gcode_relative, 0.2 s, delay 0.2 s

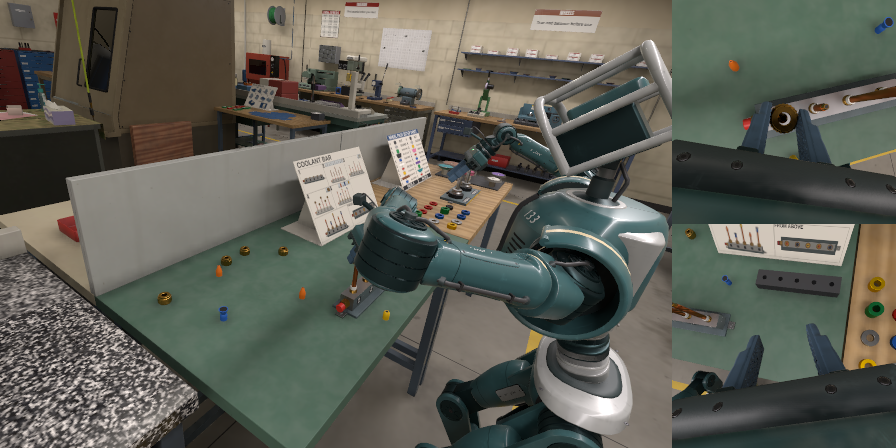R 400 -404 265, 58 21 -79, 35 -94 1, 50. L 453 132 150, 46 -21 -86, -43 -90 0, 29. Base. Camera 116 833 586, 46 -78 -42, -83 -54 10

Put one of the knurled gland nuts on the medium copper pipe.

T2 G91 G1 X-0.5 Y0.1 Z-10.2 A0.0 B0.0 C0.0 S0.0
